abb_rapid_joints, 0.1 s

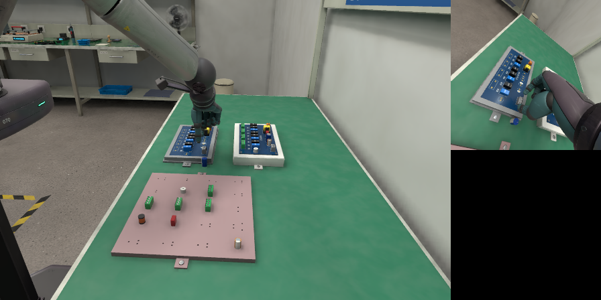R joints 18 62 42 88 2 34 -81, 534 208 68, -6 1 -100, 8 100 1, 14, tips 15 27 125, 15 67 126, 6 43 74, -10 40 66, -22 39 59. Torso joints 731. Base. Camera 646 -589 422, -4 89 -45, 100 6 2
MoveAbsJ [17.7,62.4,42.3,88.3,1.5,33.8,-81.3], vmax, fine, tool0;
g_MoveTo 13.7;
Set_thumb [15.0,26.7,124.5];
Set_index [15.2,67.2,125.7];
Set_middle [6.4,43.4,74.4];
Set_ring [-9.8,39.9,65.8];
Set_little [-21.6,38.9,59.2];
Set_torso [731.4];
Set_base [0.0,0.0,0.0];

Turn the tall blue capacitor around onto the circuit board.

MoveAbsJ [19.0,61.3,40.1,90.0,7.2,29.7,-71.9], vmax, fine, tool0;
g_MoveTo 16.2;
Set_thumb [15.1,24.9,124.7];
Set_index [14.8,69.2,126.0];
Set_middle [6.3,43.4,74.7];
Set_ring [-9.8,40.0,65.4];
Set_little [-21.4,38.9,59.3];
Set_base [0.0,-0.1,0.0];
